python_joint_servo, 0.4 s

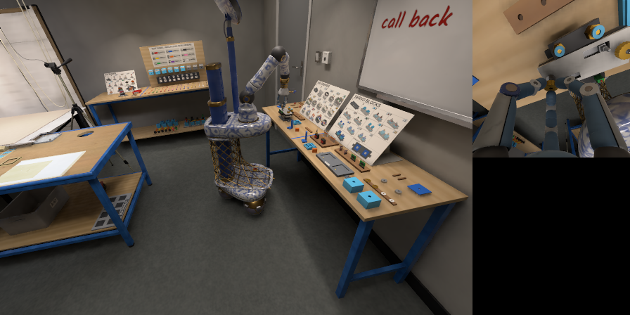R joints -5 37 59 114 -38 52 -153, 311 322 820, -4 1 -100, -55 -83 2, 16, tips 0 -17 146, 14 7 146, -12 7 145. Torso joints 429. Base. Camera 325 -1431 1392, -23 82 -53, 97 21 -9
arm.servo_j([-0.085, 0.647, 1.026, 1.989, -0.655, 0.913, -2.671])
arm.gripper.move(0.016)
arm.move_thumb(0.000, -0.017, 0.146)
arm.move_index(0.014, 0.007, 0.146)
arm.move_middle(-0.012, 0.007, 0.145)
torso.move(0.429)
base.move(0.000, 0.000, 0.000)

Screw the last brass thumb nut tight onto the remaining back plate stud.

arm.servo_j([-0.079, 0.640, 1.035, 1.984, -0.645, 0.925, -2.678])
arm.gripper.move(0.001)
arm.move_thumb(0.000, -0.012, 0.144)
arm.move_index(0.009, 0.004, 0.143)
arm.move_middle(-0.007, 0.004, 0.142)
